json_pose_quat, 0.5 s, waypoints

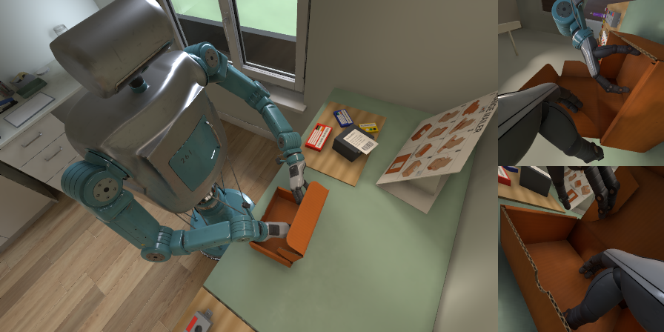R 433 -59 778, -3 16 -99, 92 38 3, 79, tips 15 0 124, 22 94 125, 4 95 125. L 498 62 873, 67 -25 -70, -10 90 -42, 77, tips 15 -1 125, 21 -93 125, 4 -93 126. Base. Camera 546 -277 1638, -34 43 -84, 89 43 -15
{"right": {"position": [0.433, -0.059, 0.778], "rotation": [0.059, -0.554, -0.828, -0.060], "gripper": 0.079, "thumb": [0.015, 0.000, 0.124], "index": [0.022, 0.094, 0.125], "middle": [0.004, 0.095, 0.125]}, "left": {"position": [0.498, 0.062, 0.873], "rotation": [0.343, -0.123, 0.914, -0.181], "gripper": 0.077, "thumb": [0.015, -0.001, 0.125], "index": [0.021, -0.093, 0.125], "middle": [0.004, -0.093, 0.126]}, "base": [0.000, 0.000, 0.000]}

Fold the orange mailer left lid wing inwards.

{"right": {"position": [0.431, -0.060, 0.764], "rotation": [0.063, -0.553, -0.829, -0.058], "gripper": 0.065, "thumb": [0.015, 0.006, 0.125], "middle": [0.003, 0.101, 0.126]}, "left": {"position": [0.453, 0.062, 0.876], "rotation": [0.327, -0.137, 0.918, -0.178], "gripper": 0.079, "index": [0.022, -0.094, 0.125], "middle": [0.004, -0.096, 0.126]}}
